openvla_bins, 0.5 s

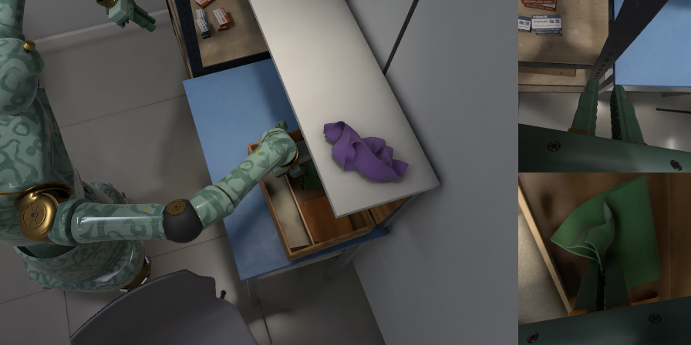R 117 -11 1205, 35 24 90, 87 -45 -22, 4. L -308 -421 1206, 60 29 75, 11 89 -44, 14. Base. Camera 1144, 0 -40 -92

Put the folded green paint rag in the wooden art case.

129 128 129 128 128 128 33 128 128 128 128 128 128 33 128 128 128
